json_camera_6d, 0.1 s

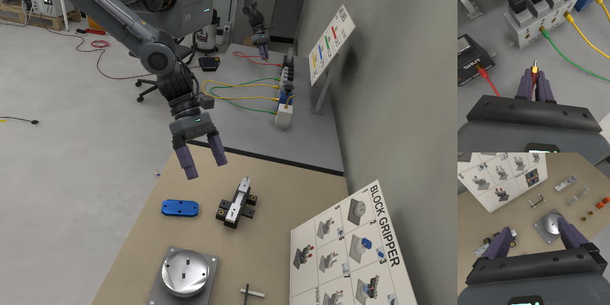R -50 33 719, 35 94 4, -61 26 -75, 94. L 204 -538 1728, 25 96 12, -81 28 -51, 13. Base. Camera 1556, 13 -78 -62
{"right": {"position": [-0.050, 0.033, 0.719], "rotation": [0.712, -0.241, -0.660, -0.608, 0.259, -0.751], "gripper": 0.094}, "left": {"position": [0.204, -0.538, 1.728], "rotation": [0.527, -0.028, -0.849, -0.812, 0.277, -0.513], "gripper": 0.013}, "base": [0.000, 0.000, 0.000]}

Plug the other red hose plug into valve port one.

{"right": {"position": [-0.050, 0.033, 0.719], "rotation": [0.712, -0.241, -0.660, -0.608, 0.259, -0.751], "gripper": 0.094}, "left": {"position": [0.210, -0.530, 1.710], "rotation": [0.665, -0.090, -0.741, -0.657, 0.403, -0.638], "gripper": 0.000}, "base": [0.000, 0.000, 0.000]}
